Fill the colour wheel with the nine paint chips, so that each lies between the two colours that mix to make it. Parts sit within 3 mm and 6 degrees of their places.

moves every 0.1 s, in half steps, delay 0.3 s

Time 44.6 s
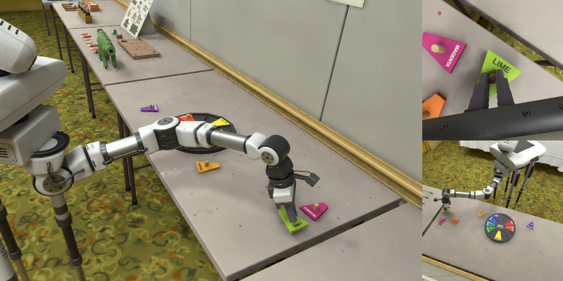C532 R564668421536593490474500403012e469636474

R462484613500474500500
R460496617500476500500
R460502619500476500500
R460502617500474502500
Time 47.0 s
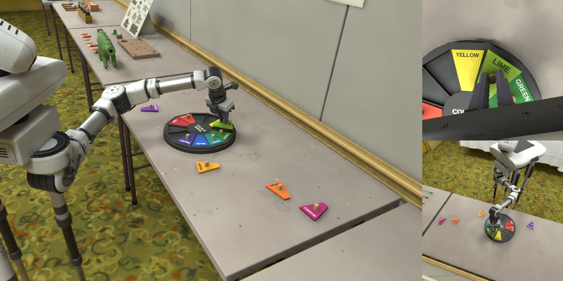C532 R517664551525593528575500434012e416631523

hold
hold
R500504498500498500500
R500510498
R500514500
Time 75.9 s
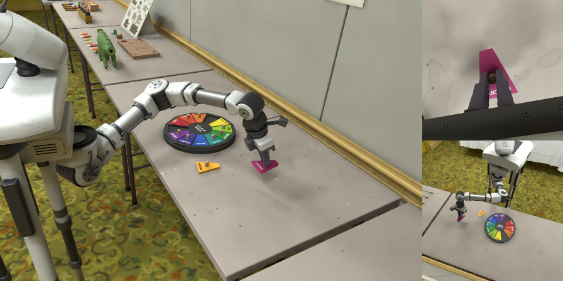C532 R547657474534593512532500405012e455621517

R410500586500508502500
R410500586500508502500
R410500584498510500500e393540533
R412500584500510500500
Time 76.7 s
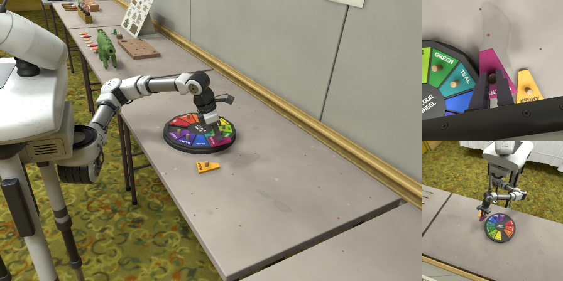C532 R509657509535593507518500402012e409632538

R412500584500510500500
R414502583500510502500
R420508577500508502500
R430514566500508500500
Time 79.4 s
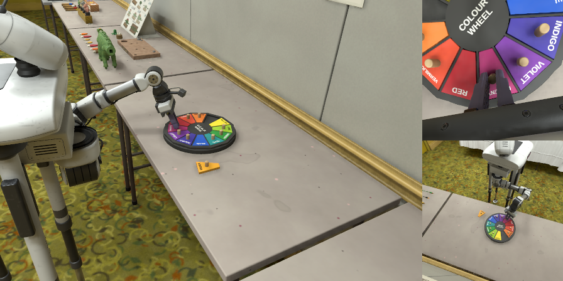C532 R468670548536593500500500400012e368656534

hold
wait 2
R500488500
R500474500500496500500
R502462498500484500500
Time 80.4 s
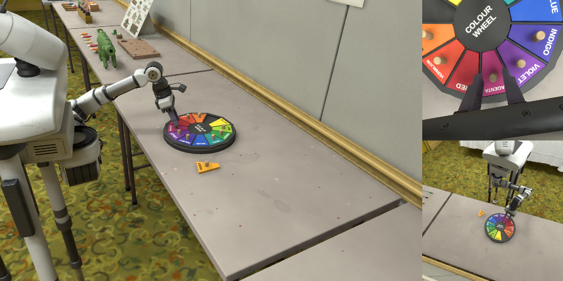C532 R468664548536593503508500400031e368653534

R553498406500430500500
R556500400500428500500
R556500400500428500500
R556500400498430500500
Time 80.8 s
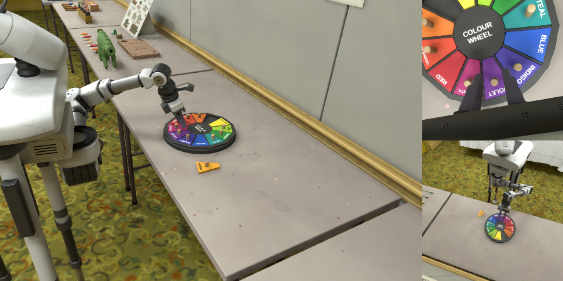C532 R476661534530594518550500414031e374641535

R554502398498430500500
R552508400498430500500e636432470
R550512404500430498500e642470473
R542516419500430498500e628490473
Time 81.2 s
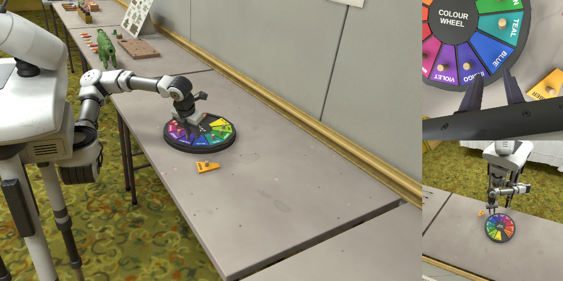C532 R488661513517594530587501450031e395622535

R532518436498434500500
R518512460500452500500
R508506481500472498500
R503504494500488498500
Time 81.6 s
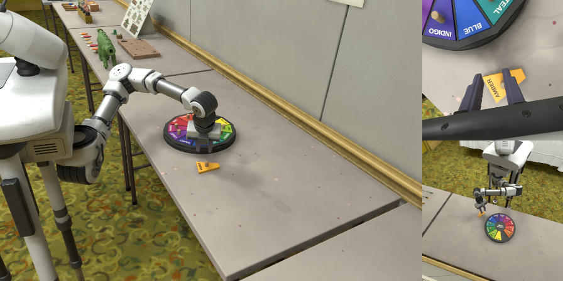C532 R498664494500594534600500499031e424613529

hold
R500500500
hold
hold
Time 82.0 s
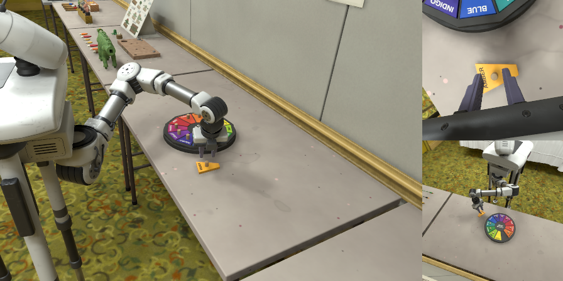C532 R500665489494594534598500518031e432610525

hold
R500516498498500500500
R500530496
R502540496
R502538498
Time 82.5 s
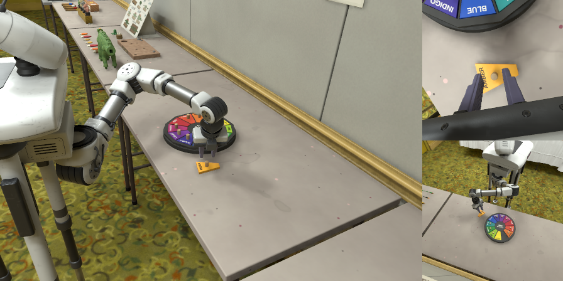C532 R500665489494594534598500518031e432610525

R500528498
R500514500
R500506500
hold
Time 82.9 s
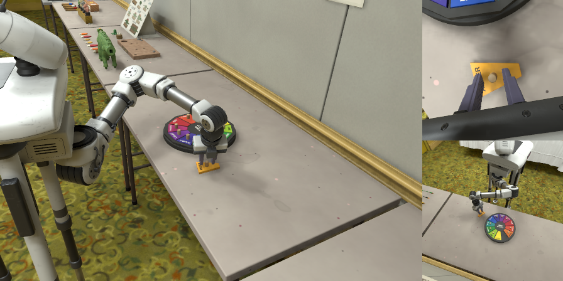C532 R500673489494594533598500518031e434613526

hold
hold
R500500500500500500469
hold
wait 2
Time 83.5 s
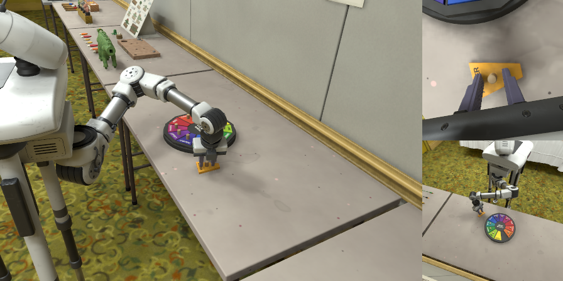C532 R500674489494594533598500518031e434614526

hold
hold
hold
hold
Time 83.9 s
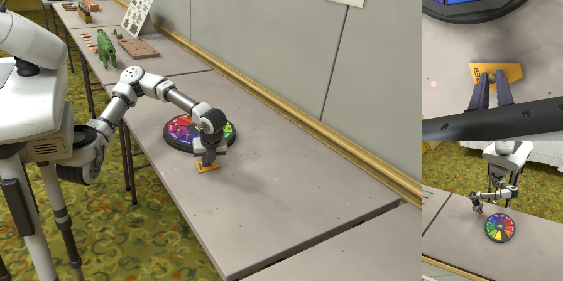C532 R500674489494594533598500518012e434614526

R500480500
R500458504500506500500
R502438520500528500500
R504432542500552500500e452502517
R508446574500568500500e433526533
R508468600500574500500
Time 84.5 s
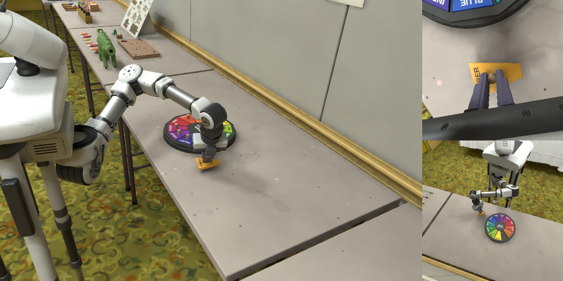C532 R500668489495594533599500513012e433612526

R508486616500576500500
R507496622500578498500
R507500622500578498500
R507502620502578500500
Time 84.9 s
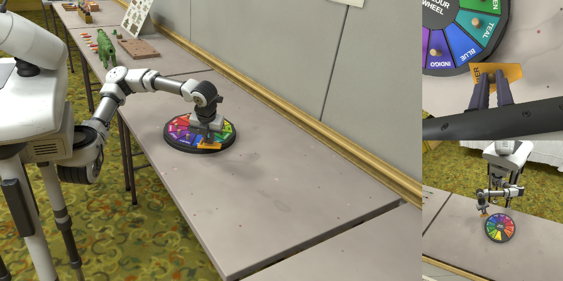C532 R502658507512594531593500464012e420616531

R507502620502578500500
R505502620502578500500
R505502620500578500500e497554510
R504502616500578500500
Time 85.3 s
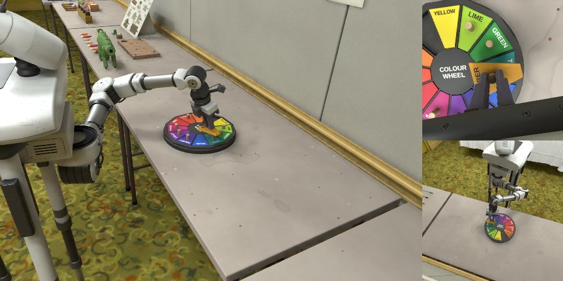C532 R503658533527594519559500419012e404630538

R503510606502578500500
R500516593502578500500
R501526566502574500500
R500532540502566500500
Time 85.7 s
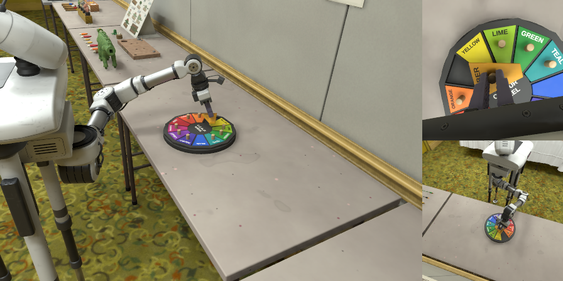C532 R503659558534594501506498400012e403641540

R500528516502544500500
R500516504500522500500
R500506500
hold
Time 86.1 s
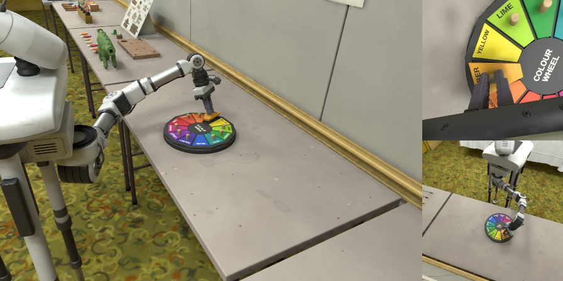C532 R503664571531594485457500410012e411644540

R500500500
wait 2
R502502500502500500500
R504504500
R502506500502500500500
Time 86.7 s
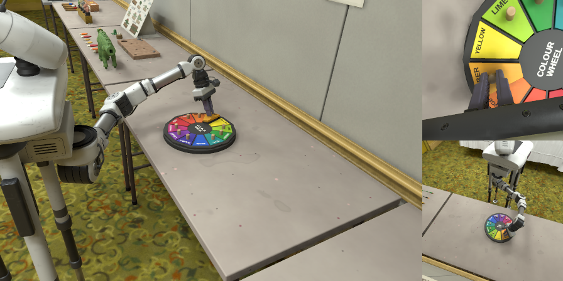C532 R503666571530594483452499412012e413645540

R502508500
R500510500
R500512498
R500510498
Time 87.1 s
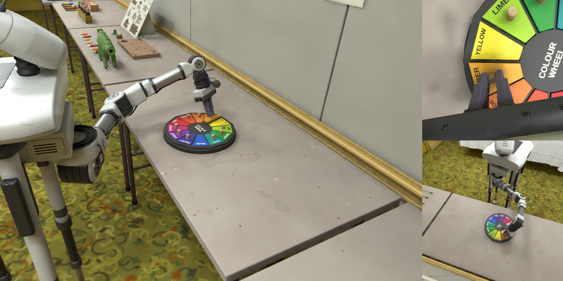C532 R504667571530594485452501412012e413645540

R500508500
hold
R500502500
hold
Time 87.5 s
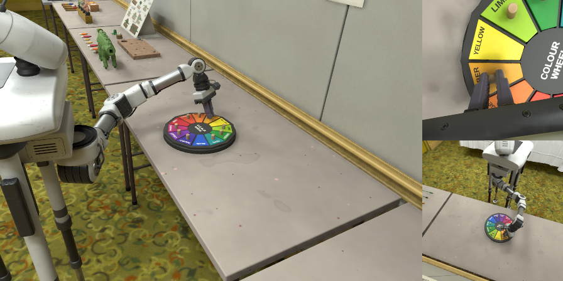C532 R504669571530594485452501412012e412647540

hold
R502502500500502500519
hold
hold
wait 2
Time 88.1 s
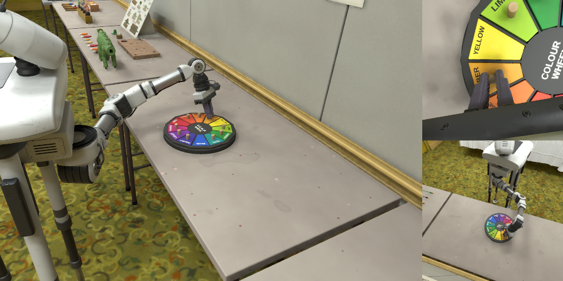C532 R504669571530594484452501412012e412647540

hold
hold
hold
R500484500500500500540
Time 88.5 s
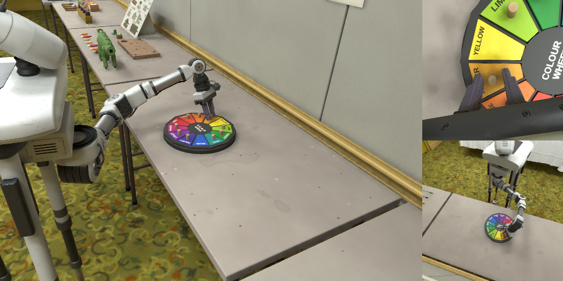C532 R504670571530594484452501413031e412647540

R498464500500500500540
R495438494500500500540
R489418487500498500540
R475408470500498500540e481446494
R463412458500500500536e461442492
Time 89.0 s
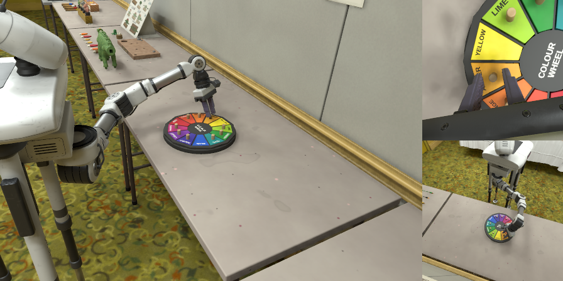C532 R504664571530594484452501413031e413645540

R466432461e467454493
R477456474e475466493
R489480487e485480495
hold
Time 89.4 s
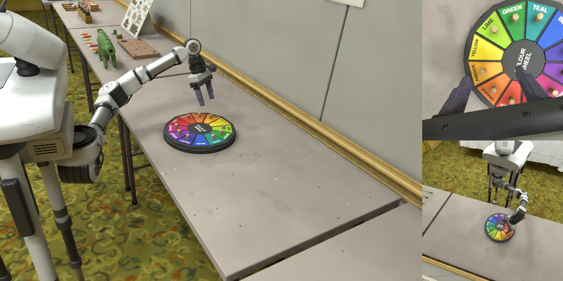C532 R498646564530594485452501412072e409634539

hold
hold
hold
hold
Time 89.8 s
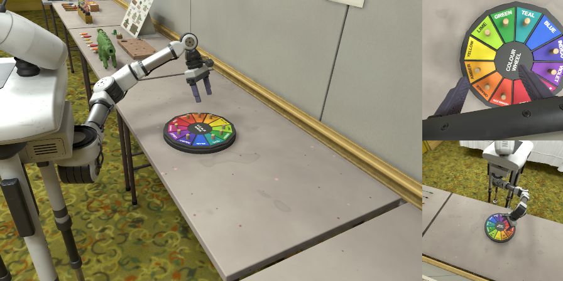C532 R496642561530594484452501412080e405629538

hold
hold
hold
hold
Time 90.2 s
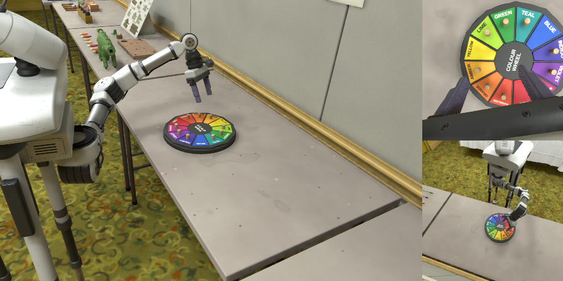C532 R496642561530594484452501412080e406629538

hold
hold
hold
hold
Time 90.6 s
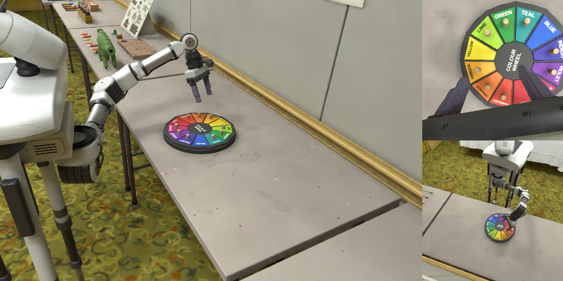C532 R496642561530594484452501412080e406629538

done
